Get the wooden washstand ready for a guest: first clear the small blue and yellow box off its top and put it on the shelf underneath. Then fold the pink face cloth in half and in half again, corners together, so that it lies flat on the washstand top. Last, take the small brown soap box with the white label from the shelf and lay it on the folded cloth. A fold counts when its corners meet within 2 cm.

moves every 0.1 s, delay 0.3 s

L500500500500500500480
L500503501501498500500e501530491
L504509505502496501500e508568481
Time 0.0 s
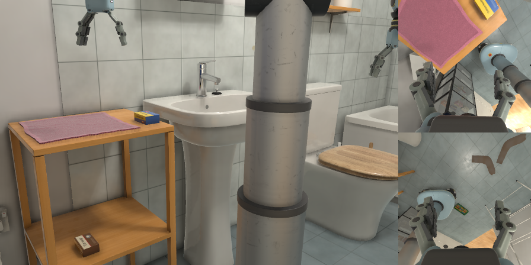C515 R657526514501600501599499487104e638482438 L433503504501600500599499486104e396417439

R500499499 L509514508503494501500
L514523514505490501500
L519531521507485502500
L524538526508482503500
L526540528509480504500
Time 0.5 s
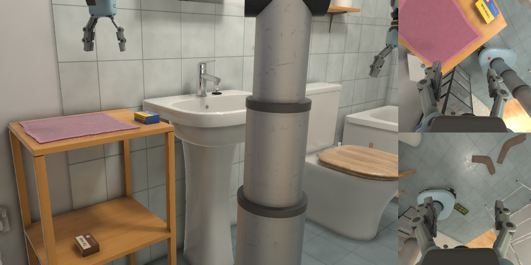C515 R657526514501600501599499487104e638482438 L435508507500600504600501494084e402445433

R500500500 L526541527510480504500
L525542527510480504500
L524541527510480504500
L525541528510480503500
L524540527510481503500
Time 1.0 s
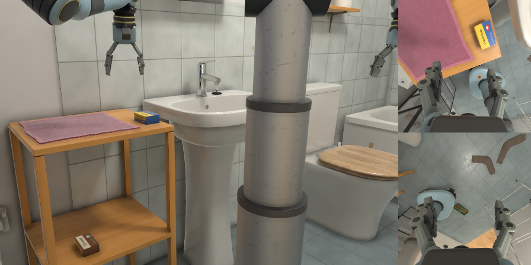C515 R657526514501600501599499487104e638482438 L449530522490598518595504530084e433483434

L523538526510482503500
L519532521509484503500
L515524516507488503500
L508514510504493502500
L503506504
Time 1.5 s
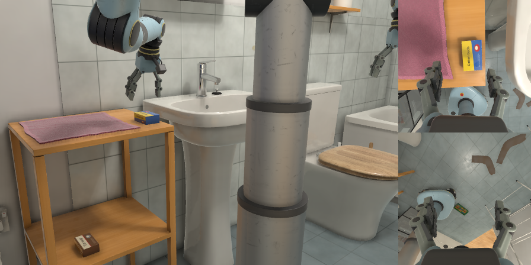C515 R657526514501600501599499487104e638482438 L460548535479594528581501558084e461494439

hold
L499500499501500500500
hold
hold
L497507503
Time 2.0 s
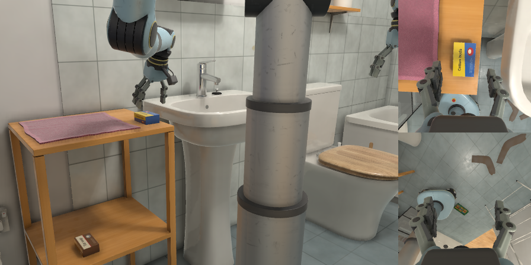C515 R657526514501600501599499487104e638482438 L461551536477593529579500561084e466495440

L494515506
L491523509500501500500
L490526510
L492523507
L495516505
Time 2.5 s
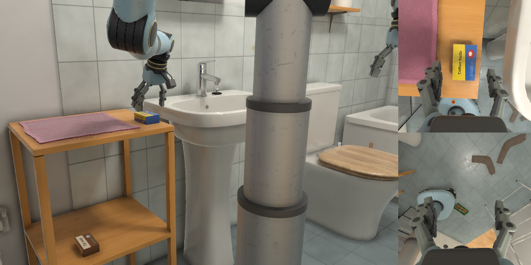C515 R657526514501600501599499487104e638482438 L459556539477593530579500561084e465494442

L498508502
L499503501
hold
hold
hold
